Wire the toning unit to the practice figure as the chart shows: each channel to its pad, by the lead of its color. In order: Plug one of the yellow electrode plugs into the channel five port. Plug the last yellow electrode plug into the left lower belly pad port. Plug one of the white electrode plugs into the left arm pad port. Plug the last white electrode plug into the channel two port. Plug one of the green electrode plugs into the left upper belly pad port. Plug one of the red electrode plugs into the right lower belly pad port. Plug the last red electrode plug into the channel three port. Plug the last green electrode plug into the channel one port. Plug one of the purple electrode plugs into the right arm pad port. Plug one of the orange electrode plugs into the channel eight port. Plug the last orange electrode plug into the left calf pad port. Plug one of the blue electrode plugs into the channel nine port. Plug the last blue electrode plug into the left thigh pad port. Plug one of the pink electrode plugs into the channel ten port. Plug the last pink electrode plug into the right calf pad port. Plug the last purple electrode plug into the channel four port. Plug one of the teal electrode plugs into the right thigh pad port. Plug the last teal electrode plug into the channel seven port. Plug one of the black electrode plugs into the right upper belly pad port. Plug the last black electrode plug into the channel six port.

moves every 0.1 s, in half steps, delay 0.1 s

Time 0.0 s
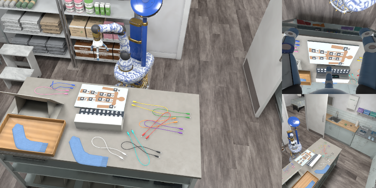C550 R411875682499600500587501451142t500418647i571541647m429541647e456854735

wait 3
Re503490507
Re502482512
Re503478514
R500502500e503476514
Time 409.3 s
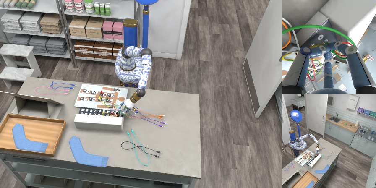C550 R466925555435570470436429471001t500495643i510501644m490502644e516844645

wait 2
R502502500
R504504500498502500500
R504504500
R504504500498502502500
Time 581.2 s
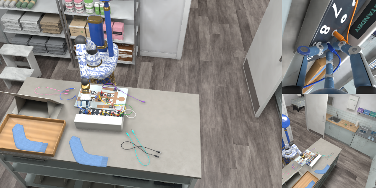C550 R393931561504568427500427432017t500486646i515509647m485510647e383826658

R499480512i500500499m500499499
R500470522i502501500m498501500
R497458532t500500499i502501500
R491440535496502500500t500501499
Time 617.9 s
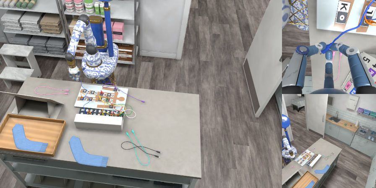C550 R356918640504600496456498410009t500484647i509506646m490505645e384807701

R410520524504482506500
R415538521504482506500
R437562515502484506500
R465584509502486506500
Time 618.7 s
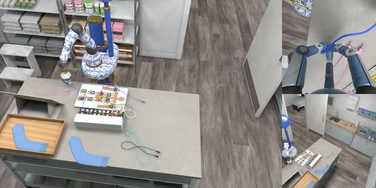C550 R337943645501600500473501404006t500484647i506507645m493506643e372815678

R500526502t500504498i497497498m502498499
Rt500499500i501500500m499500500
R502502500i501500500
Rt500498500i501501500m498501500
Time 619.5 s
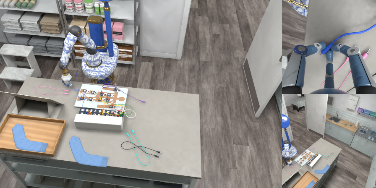C550 R337946645501600500473500404014t500481646i510509645m489509643e370817676

Rm500499500
Rm501499500
R500500500t500497501
R500496500
R500488500t500497501
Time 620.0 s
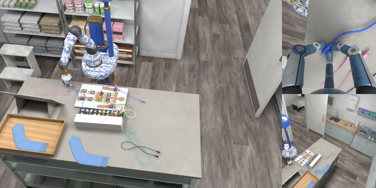C550 R337946645501600500473500404016t500479646i510509645m489508643e371816676

R500478500t500501500i504501500m498501501
R500464500t500503500i505501501m496501502
R500452500i505501501m495502503
R500462500i504500501m496501502
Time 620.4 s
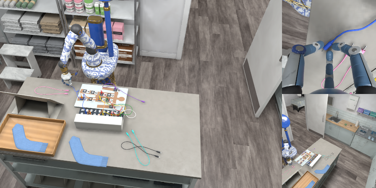C550 R337940645501600500473500404019t500479647i514510646m487509645e374813682

R500484500m497501501
hold
hold
hold
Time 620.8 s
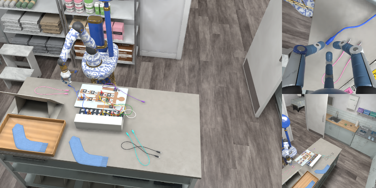C550 R337936645501600500473500404023t500480647i517510646m484510646e375813683

hold
hold
hold
R505496488510474505500
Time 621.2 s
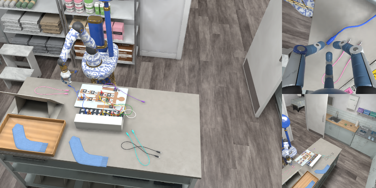C550 R337936645501600500473500404023t500480647i517510646m483510646e375813683

R510494475523446510500
R512494473527440512500
R510494479529442512500
R510494481531442513500
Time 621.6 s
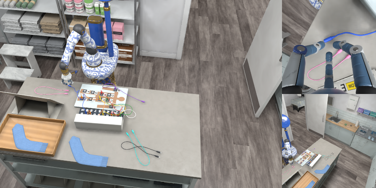C550 R339935641489598517515519403023t500480647i517510647m483510646e378815676

R510496481531442515500
R511496483533444515500
R511496483534444517500
R511496483534446519500
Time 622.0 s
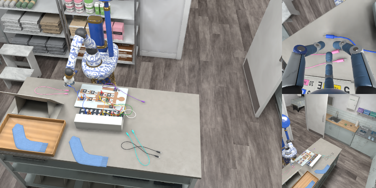C550 R340933637466589531550545426023t500480647i517510647m483510646e384819668

R511496483534448521500
R512496481534450523500e549526464
R512496479530456522500e549526468
R507496485517474513500
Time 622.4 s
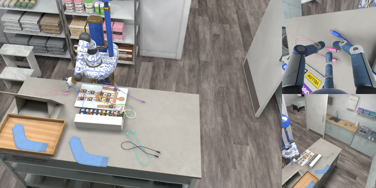C550 R342932633440573534562569462023t500480647i517510647m483510646e394824661

R502498496506492505500
hold
hold
hold
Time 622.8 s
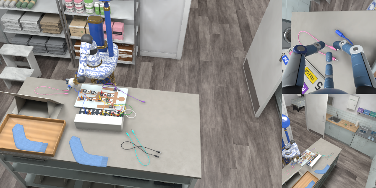C550 R342931632437570534562571466023t500480647i517510647m483510646e395825660

R494516527500496498500
R488530551498494498500
R488536549498494500500
R491540535500494500500
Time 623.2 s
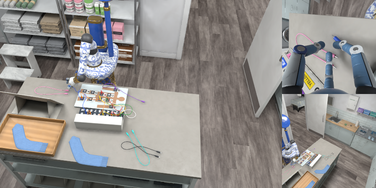C550 R340937640437571531563571468023t500480647i517510647m483510646e395824660

R495536516
R499530506
R500526502
R500520502
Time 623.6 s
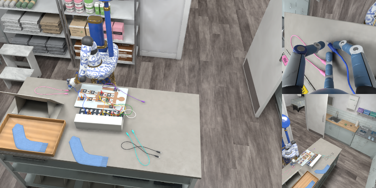C550 R340944642436571531564571469023t500480647i517510647m483510646e396828656

R500510500
Ri501503501
Ri501504501m499504502
Ri501505502m499505502
Ri501506502
R500498500m498506502
R502492500i502507502m498507502
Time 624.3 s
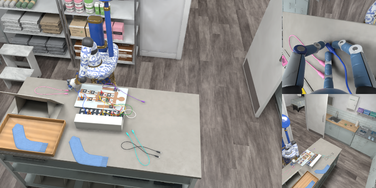C550 R340945642436571530564571469021t500480647i516507646m484507646e396828655

Rm498506502
R502502500t500503500i498500501m502501501
R502512498t500505500i496497500m504497500
R500516500t500505500i495497500m505497500
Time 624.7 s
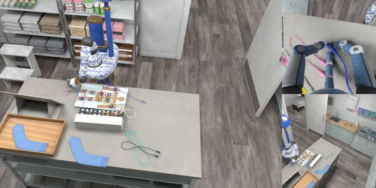C550 R340945642436571530564571469021t500482647i516509647m484509647e397828655

R498514500t500505500i495499500m505499500
R498510500t500505500i496501501m504501501
R498510500t500503498i496502499m504503499
Rt500511493i485497492m515497492
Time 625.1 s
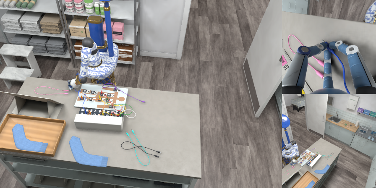C550 R341946642436571530564571469009t500487647i512501646m488501646e397829654

R496510500t500520487i475492483m525492483
Rt500524485i472490479m528490479
R498508500m527491481
Rt500522487m527491481
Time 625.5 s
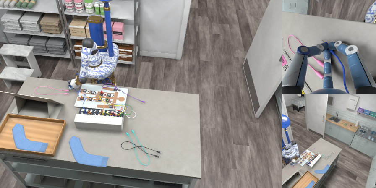C550 R340946642436570531563571470004t500489645i510499643m490499643e397830654

hold
R498508500
R498496500
R498486500
R498476500
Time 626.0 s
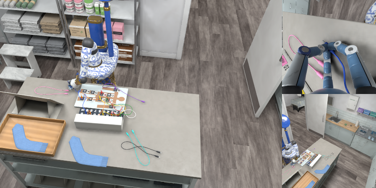C550 R340946642436571531564571470001t500493643i509501644m490500644e397829655

R500474500t500516489m527490479
R500484500
R500494500
hold
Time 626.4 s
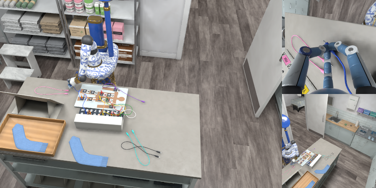C550 R340941642436571530564570469001t500494643i509501644m490501644e396826658

hold
R509460487493500491500
R518420472488500479500
R521398466481500465500
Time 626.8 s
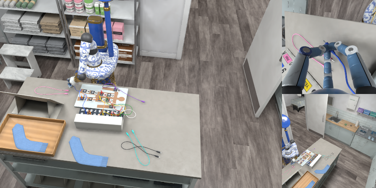C550 R342933639442577527569564466001t500494643i509501644m490500644e392819668

R526394456474500454500
R534406445470502448500
R541426434469502444500
R548452422469500442500
